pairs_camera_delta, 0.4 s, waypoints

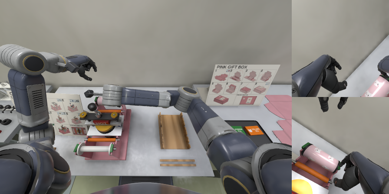R -149 26 564, -11 60 80, 1 -80 60, 24, tips 15 19 124, 15 74 126, 7 43 74, -10 40 66, -22 38 59. L -270 -116 491, 7 40 92, -25 90 -37, 25, tips 15 -19 124, 15 -75 126, 6 -43 74, -10 -40 66, -21 -39 59. Base. Head 0 52. Camera 1413, 0 -61 -79

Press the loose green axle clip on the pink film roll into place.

R: position x=+0 y=-38 z=-49 rotation rx=-1.3 ry=+0.3 rz=-0.2 grip=+1 thumb thumb_x=+0 thumb_y=+0 thumb_z=+0 index index_x=+0 index_y=+1 index_z=+0 middle middle_x=+0 middle_y=+0 middle_z=+0 ring ring_x=+0 ring_y=+0 ring_z=+0 little little_x=+0 little_y=+0 little_z=+0 | L: position x=+0 y=-1 z=+1 rotation rx=-0.1 ry=+0.0 rz=+0.0 thumb thumb_x=+0 thumb_y=+0 thumb_z=+0 index index_x=+0 index_y=+0 index_z=+0 middle middle_x=+0 middle_y=+0 middle_z=+0 ring ring_x=+0 ring_y=+0 ring_z=+0 little little_x=+1 little_y=+1 little_z=+0 | base forward=+0 left=+0 turn_left=+0.0 | head pan=-0.2 tilt=-0.1
